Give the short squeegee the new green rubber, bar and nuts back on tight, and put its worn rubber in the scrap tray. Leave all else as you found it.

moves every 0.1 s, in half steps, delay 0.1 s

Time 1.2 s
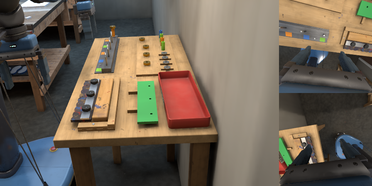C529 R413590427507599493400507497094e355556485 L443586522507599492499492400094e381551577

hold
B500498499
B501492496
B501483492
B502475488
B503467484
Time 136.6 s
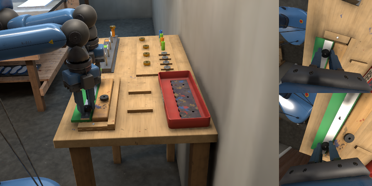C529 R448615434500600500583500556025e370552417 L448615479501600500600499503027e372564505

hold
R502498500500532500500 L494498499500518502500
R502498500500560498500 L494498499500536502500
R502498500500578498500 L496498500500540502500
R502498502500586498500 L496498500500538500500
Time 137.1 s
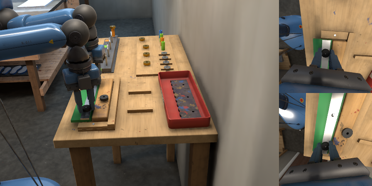C529 R448615434500600500594500533026e370552417 L448615479501600500599499484026e372564505

R502498502502580498500 L496498500500536500500
R504498502502570498500 L494498499500534502500
R504498500500560498500 L496498500500530502500
R504498500500550498500 L496500500500528500500
R502498500500544500500 L496500500500518500500
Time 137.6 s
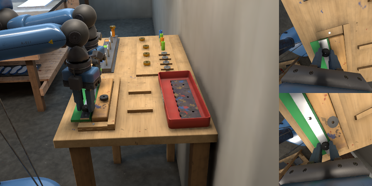C529 R448615434500600500594500467026e370552417 L448615479501600500589499455025e372564505

R502498498500542500500
R504498498500530498500
L494498499502504502500
hold
hold
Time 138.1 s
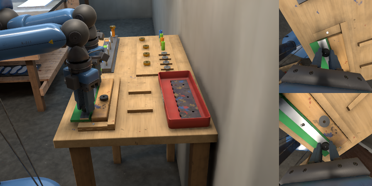C529 R448615435499600500583501444025e370552417 L448615479501600500586499449025e372564505

L494500501500528502500
L494500501500556502500
L494500501502576502500
L494498501502584502500
L494498501502580502500
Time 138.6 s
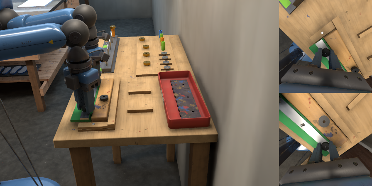C529 R448616435499600500583501444025e370552417 L448615479501600500564499423026e372564505

L496500502500570500500
L498500502500558500500
L498500502502548500500
L500500500502544500500
L500500500500540500500
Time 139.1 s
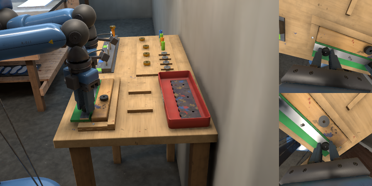C529 R448615435499600500582501443025e371552417 L447615479501600500509500400026e372564505

L500500500500528500500
hold
hold
R504498498500502498513 L500500498500504500512
hold
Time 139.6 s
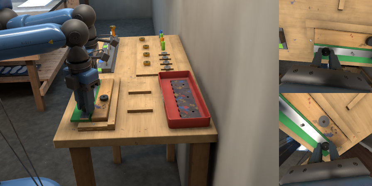C529 R448616435500600500582501443025e370552417 L447615479501600500491500400026e372564505

hold
hold
hold
hold
R498500500
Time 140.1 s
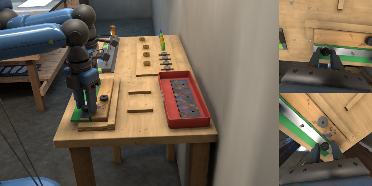C529 R449615434500600500582500442038e370552417 L447615479501600500490500400038e372564505

hold
R498496500 L500496500
R500482500 L500484500
R500470502500492500500 L498470504
R501472508498456500500 L495456514499494494500
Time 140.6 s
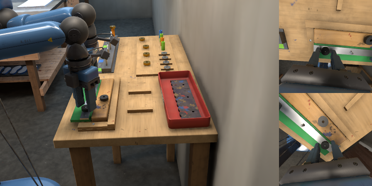C529 R449613434501600500582500443038e370552417 L447613479501600500490500401038e372564505

R501480512498418500500 L487448527495484487540
R501488516500400502500 L479450550492474477540
R501496516500394500500 L471456570491466467540
R501498516500390500500 L469462573489462465540
R499498516500390500500 L472466568491466469540
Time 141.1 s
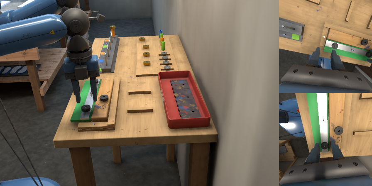C529 R449609438500600500597500523038e371551419 L442600492521598496511493401040e358565510

R501498516500390500500 L481474550494474477540
R503498516500390500500 L489484531497484484532
R505498514500392500500 L495492514499492492500
R503500514500390500500 L500498504
R501500516500390500500
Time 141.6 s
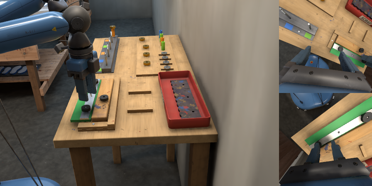C529 R449609442500600500528500596038e372550421 L438595501538593496527485405094e340563511

R500498518500390500500
R501498516500390500500
R501498516500392500500
R501498516500392500500
R501498516500390500500
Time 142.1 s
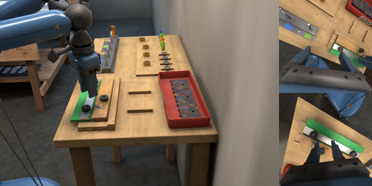C529 R450608447500600500430500572038e373549423 L438595501538593497527486405094e340563511

R501498516500390500500
R503498516500392500500
R503498516500390500500
R501498514500390500500
R501498514500390498500
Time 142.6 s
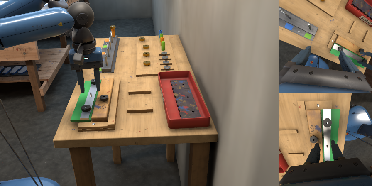C529 R450608452500600500403500474038e375548425 L439595501537593497527486405094e340563511

R501498516500390498500
R501498516500392500500
R501498516500394500500
R501498514500408500500
R501498510500428500500
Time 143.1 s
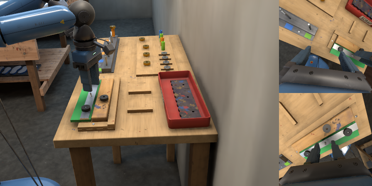C529 R450608456500600500472500404038e376547427 L439595501537593497527486405094e340563511

R501500506500458500500
R500500502
hold
hold
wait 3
R509502491500502500500
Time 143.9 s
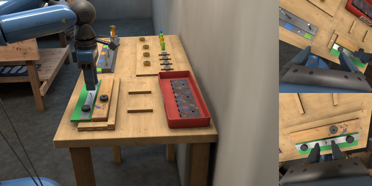C529 R450608457500600500498500400038e376546428 L439595501537593497527486405094e340563511

R520504482500504500500
R528504475500506500500
R533506469500508500500
R531508471500508500500
R528510475500506498500
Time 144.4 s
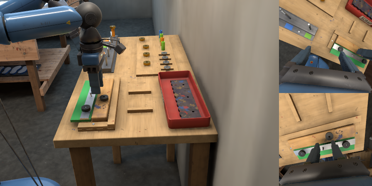C529 R456609452500600500493500400038e381543426 L439595501538593497527486405094e340563511

R517514486500504498500
R507516493
R500518498
R500518500
hold
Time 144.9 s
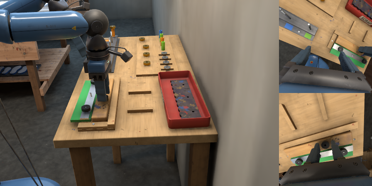C529 R460613448500600500490500401038e385539425 L439595501537593497527486405094e340563511

hold
R500500500
R500500500500500500462
hold
hold
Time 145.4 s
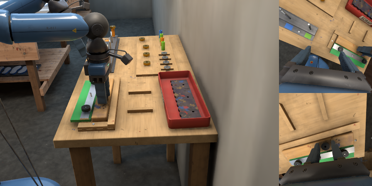C529 R460615448500600500490500401038e385539426 L439595501537593497527486405094e340563511

hold
hold
hold
R498498500
R498488500
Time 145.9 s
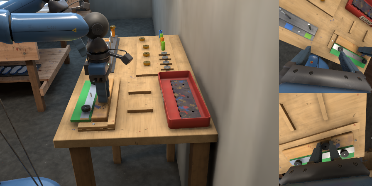C529 R460615448500600500490500401027e385539426 L439595501537593497527486405094e340563511

R496478502
R485480513500498500500
R470490523500494500500
R461496529500492500500
R457498530500490502500
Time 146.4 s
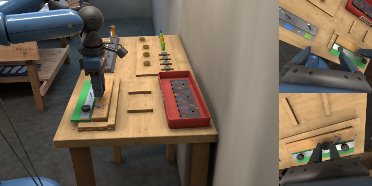C529 R456611451501600500493500400027e381543426 L439595501537593497527486405094e340563511

R463500527500492502500
R472500522500494500500
R483500510
hold
hold
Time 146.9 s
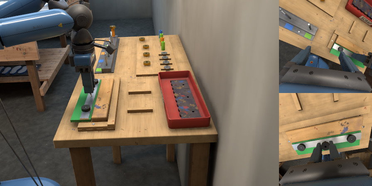C529 R448611457500600500498500400027e374548427 L438595501537593497527486405094e340563511

hold
R500504500
R500510500
R500510500
R500510500
R500510500
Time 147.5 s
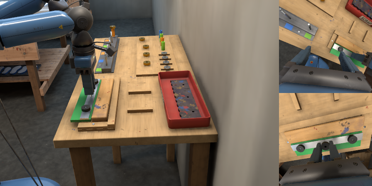C529 R448613457500600500498500400027e374548427 L439595501537593497527486405094e340563511

R500508500500506500500
R500506500500536500500
R500502500500568500500
R500502500500594500500
R500502500500608500500
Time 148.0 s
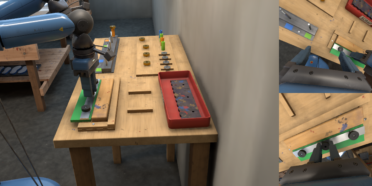C529 R448614457500600500471500404027e374547427 L438595501538593497527486405094e340563511

R500502500500614500500
R500500500500614500500
R500500500500614500500
R500500500500616500500
R500500500500616500500
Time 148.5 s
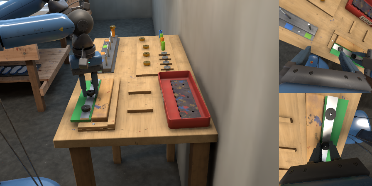C529 R448614457500600500402500480027e374547427 L438595501537593497527486405094e340563511

R500500500500614500500
R500500500500614500500
R500500500500614500500
R500500500500614500500
R500500500500614500500
